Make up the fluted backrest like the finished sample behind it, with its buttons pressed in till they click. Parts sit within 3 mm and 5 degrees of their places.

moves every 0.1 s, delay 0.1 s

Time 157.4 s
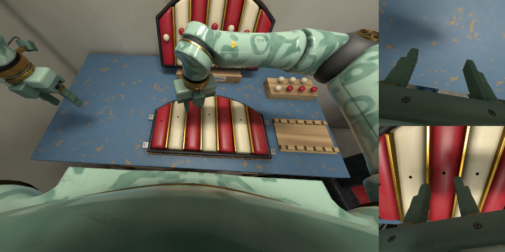C566 R502599315499600501597500525036e578545309 L398592314501600499600499494068e360536253 E503566

R561500521500476500500e551490478
R561499521500476499500e546491476
R560499521500476499500e541489475
R560500522500476499500
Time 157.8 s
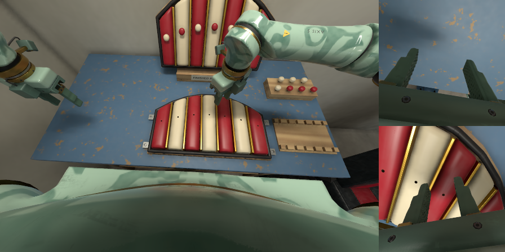C566 R531599325500600501579500561036e599540300 L398593314500600499600499494068e360536253 E503566

R561500522500476499500
R561499522500476499500
R560499521500476500500
R561499521501476500500
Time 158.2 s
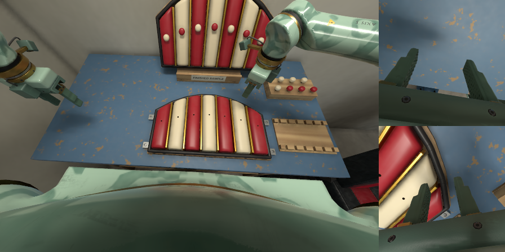C566 R557599334500600500553500585036e613536289 L398593314500600499600499494068e360536253 E503566

R560500521501476499500
R558502520500476499500
R553505519500478499500
R537510513500485499500
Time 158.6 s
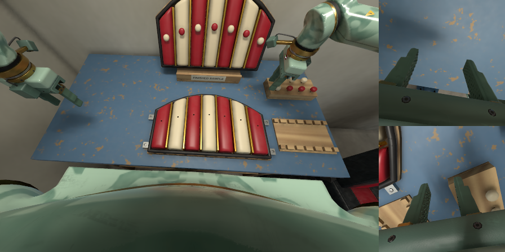C566 R579599342500600500525500597036e620534282 L398593314500600499600500494068e360536253 E503566

R521512507501491499500
R509509503
L500499499
hold
